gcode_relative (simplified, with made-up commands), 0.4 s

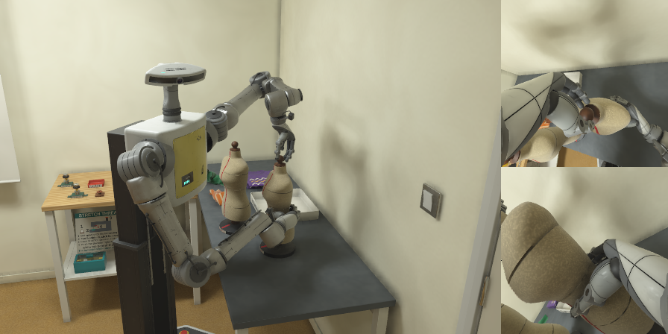R 358 317 198, -63 77 -7, 77 63 0, 88, tips 9 -6 134, 25 98 136, 6 98 136, -11 102 132. L 350 332 424, -11 -34 -93, -30 -88 36, 36, tips 14 -24 134, 26 -76 135, 7 -76 135, -11 -44 71. Base. Camera 893 -1259 985, -37 86 -34, 92 39 0

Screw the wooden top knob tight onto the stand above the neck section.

T1 G91 G1 X0.0 Y0.0 Z0.0 A0.0 B0.0 C0.0 S72.9
T2 G91 G1 X-3.0 Y0.7 Z-0.2 A0.2 B0.0 C47.3 S33.0
T2 M100 (thumb) 0.0 -1.3 0.2
